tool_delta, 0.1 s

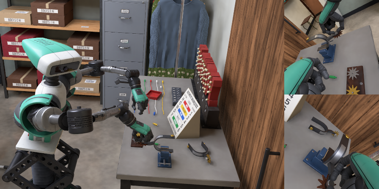R 51 922 1404, 7 100 -1, 100 -7 -2, 3, tips 18 33 106, 19 59 108, 6 43 65, -9 40 58, -21 40 53. L 16 883 1646, 1 100 -3, -46 3 89, 30, tips 16 -16 107, 16 -78 107, 6 -44 75, -10 -40 66, -22 -39 60. Base. Camera 1033, 2 42 91, 100 -5 0

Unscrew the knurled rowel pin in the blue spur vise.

R501501501500503453497t502521486i504479485m500501498r500501499l500501499 L499500500500500500501t500501500i499500500m500501499r500500499l500500500 B500500500
